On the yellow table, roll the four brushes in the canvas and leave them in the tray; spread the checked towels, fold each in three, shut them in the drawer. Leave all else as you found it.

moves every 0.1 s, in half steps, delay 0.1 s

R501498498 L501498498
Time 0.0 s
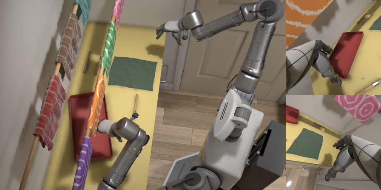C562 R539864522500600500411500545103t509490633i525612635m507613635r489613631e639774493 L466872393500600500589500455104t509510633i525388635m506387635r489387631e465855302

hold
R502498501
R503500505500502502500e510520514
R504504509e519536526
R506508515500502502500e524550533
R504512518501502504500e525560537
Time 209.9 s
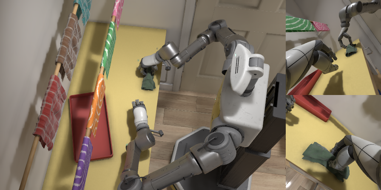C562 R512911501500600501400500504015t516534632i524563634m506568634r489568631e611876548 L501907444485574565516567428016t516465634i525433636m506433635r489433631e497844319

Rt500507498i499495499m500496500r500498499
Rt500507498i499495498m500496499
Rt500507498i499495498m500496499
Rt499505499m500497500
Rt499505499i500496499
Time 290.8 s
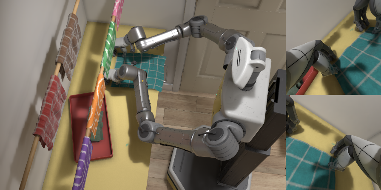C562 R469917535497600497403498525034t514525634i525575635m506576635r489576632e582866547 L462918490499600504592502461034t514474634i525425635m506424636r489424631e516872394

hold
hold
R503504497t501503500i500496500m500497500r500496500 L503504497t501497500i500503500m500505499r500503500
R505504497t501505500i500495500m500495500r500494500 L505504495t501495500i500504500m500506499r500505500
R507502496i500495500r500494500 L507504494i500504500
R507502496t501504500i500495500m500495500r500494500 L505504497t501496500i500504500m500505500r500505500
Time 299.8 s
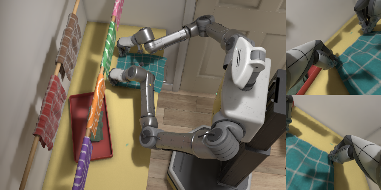C562 R475912534488599501404488524000t518548634i526556636m506549633r489553632e592868549 L468912488490599506591512461000t518451633i526443636m506450633r489445631e518878388

Rm500506502r500501500
Rt500498499 Lt500501500
Rt500501499i500500499 Lm500496502
Rt501504499i500500499m500502501 Li499503499
hold
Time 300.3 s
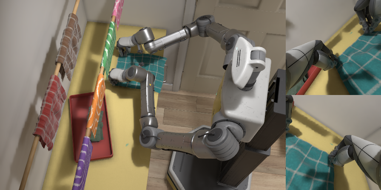C562 R475912534488599501404488524000t517544634i525553635m506555635r489555632e592868549 L469912488490599506591512461000t518451632i527442636m506450633r489445631e518878388

R503494497502500501500m500499500 L503494497t500502500
R506490499503502503500t501504498i501502500 L507490496500500502500m500496502e495496497
R512484497501502504500 L511484495503500505500i500502499e496498493
R516480496501502506500t501503498 L513480495504500507500
R516476498502504508500t501504498 L517476494504502507500
R516476498502504508500 L517476494504502507500
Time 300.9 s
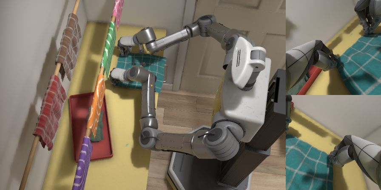C562 R477909534485599502404485525000t517544633i526553635m506554635r489555632e595868549 L470910487486599508591516461000t518451632i527443636m506449633r489445631e517878387

R514480497501502506500t501504499 L513480495501502506500m499496502
R510484498503502505500 L509484496501500504500t500502500
R505490497 L505490497i499501500
L503496497500500502500i499501500
Ri501503500 Lm501500500
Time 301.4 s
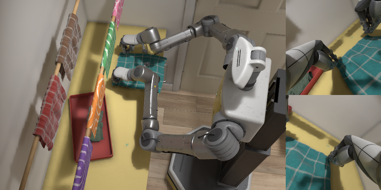C562 R479905534479598504406479527000t517544633i526553635m506554635r489555632e599869550 L473905487482598510590520460000t518453632i527443636m505445635r489445631e518879385

Lt501493498i499505498m501502499
Rt501503498 Lt503483493i497511495m501506497
Lt503485494i498509496
Rt501503499 Lt501495498i498504499m500502499
Lt499503501i499500501m500499501 B494499500
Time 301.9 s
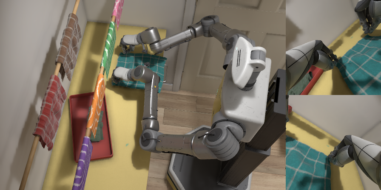C562 R479905534480598504406479527000t518544633i526553635m506554635r489555632e599869550 L473905487481598510589521460000t519450631i527444636m506447634r489445631e518879385

B480498500
B464496500
B455495500
Lm500500499 B455495500
Li500502499 B465497500
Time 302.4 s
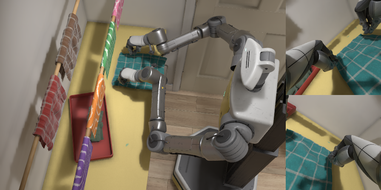C562 R492905532480598504406479527000t517544633i526553635m506554635r489555632e611869548 L485905485482598510589521460000t518453632i527443637m506446635r489445631e530879383

B482498500
Li499502499
Lt500499500
hold
Rt501503499
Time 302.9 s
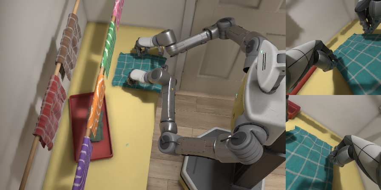C562 R500906531480598504406480527000t517544633i526553635m506554635r489555632e619869546 L493906483482598509589520460000t518453632i526443636m506446634r489445631e539879382

hold
Ri501503501
hold
hold
Ri500502500
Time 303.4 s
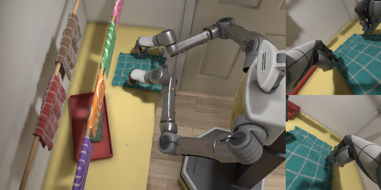C562 R501905531480598504406479527000t518544633i526555636m506554635r489555632e620869546 L494905483481598510589521460000t518453632i526443636m506446634r489445631e539879382

L503496497
R507496496500502502500t500501499i501502500r500501500 L507498496500500502500t500501500i500501500r500499500
R517498494503504505500t499493500i502511502m501508500r500508500 L519498493503502505500t498509501i501494501m501492501r500492501
R533498490505506511500t497483501i502520502m501513500r500515500 L535498492507506511500t497519501i501484501m501485501r500485500
R550498486508510517500t497480501i501523501m500519501r500519500 L553498487509508519500t496522501i500481501m500481501r500482500
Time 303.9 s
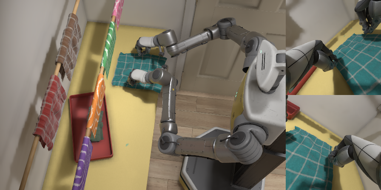C562 R502905530478597505407478529000t517543633i526555636m506555635r488557631e622870546 L496905483480597511589523460000t518454632i527442637m506445635r489443632e540880381

R560498486511514520500i499516499m500515500r500513500 L565500487509508522500i500483500m500485500
R562500483511516522500t499494500i499508498r500507500 L569500486511510522500t499507500i498494498m500492500r500493500e522530464
R560502484512516524500i499502499 L565502487511510522500e518524465
R560502484512516524500i499500499 L560504486511510522500
R560502484511514522500t500501500 L559504488511508522500
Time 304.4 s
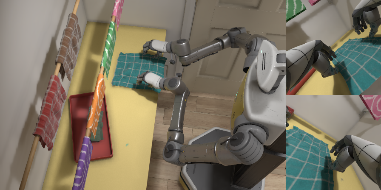C562 R515905528463591517416459536036t514524634i526577636m507575635r488576632e639882538 L510905481464591521579542456036t514476633i526423636m507425635r489424632e546887372

R560506486512510524500i499499500e574536447 L556506487514508523500t500499501
R558510486514508525500e577532445 L554510487514506523500i500501500
R556514487514506525500 L553518489513506521500
R554520485514506525500t500501500i500499499 L551524490515506521500t500499500e524516478
R554526485514506525500 L549526488516506523500e520514479
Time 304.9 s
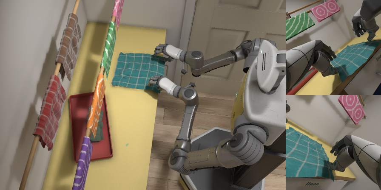C562 R530906525446579530431439538035t514525634i525576636m507576635r488576632e659891523 L524907478448578534566562458035t514475634i525424635m507425635r489424632e553894364

R550528486514504523500 L544526487513504521500e519512483
R540524488510504518500 L535522492510504516500
R527518492507502513500 L523516494509504510500
L510508498
R503502497
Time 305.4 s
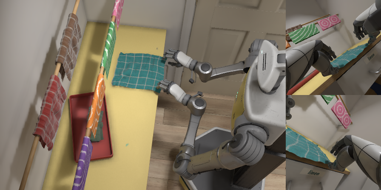C562 R540912522435565540445424534034t514525634i525576635m507576635r488576632e673895508 L534912477437565544553576463034t514474634i525425635m507425635r489424632e557897360

hold
hold
hold
R498504500 L500504498
R492510502 L496512499
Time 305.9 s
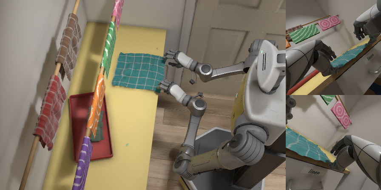C562 R541912522434564540445423533034t514525634i525576635m507576635r488576632e674895508 L534913477437564544552577463034t514474634i525425635m507425635r489424632e557897360

R486518501 L492520502
R484522502 L490522502
R484522502 L490522502
R486520501 L492522502
R490518500 L492520500
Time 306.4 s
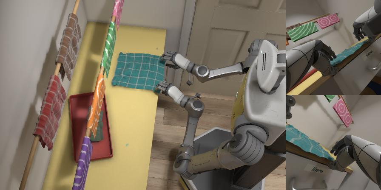C562 R537918523435564540445423533034t514525634i525576635m507576635r488576632e670896508 L531918478437564544552577463034t514474634i525425635m507425635r489424632e557897361

R494516499 L494516499
R496514499 L496514499
R496512499 L498512499
R498508499 L498508499
R500504498 L500504498
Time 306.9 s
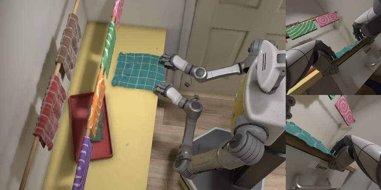C562 R535922524434564540445423533034t514525634i525576635m507576635r488576632e667897508 L530923478437564544552577463034t514474634i525425635m507425635r489424632e558897361

hold
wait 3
R502496500t500502500i500498500m500497500r500496500 L502498500t501497500i500504500m500504500r500504500
R504494499t501504500i500497500m500495500r500494500 L502496500t501495500i500505500m500505500r500506500e493496504
R504494499i500496500 L502494500i500506500m500505500
R504494499t500503500i500497500m500495500r500494500 L502494500t501496500i499506499m500506499r500506500
